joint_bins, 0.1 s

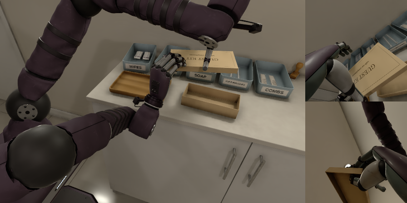R joints -38 78 31 85 -41 -89 -33, 440 493 194, 42 87 25, -23 -17 96, 0, tips 16 34 139, 21 47 140, 4 46 140, -12 45 135, -27 46 121. L joints 42 21 50 88 -81 106 105, 523 522 223, -16 19 -97, 14 -97 -21, 114, tips 15 48 120, 21 -133 124, 4 -134 123, -13 -134 119, -31 -131 102. Torso joints 405. Camera 555 -124 516, -24 74 -63, 95 33 2

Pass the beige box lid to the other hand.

128 128 128 128 128 128 128 0 128 128 128 128 128 128 128 128 128 128 128 128 128 128 128 129 127 127 132 127 126 132 255 128 120 134 128 134 133 128 134 133 128 134 133 129 133 131 128
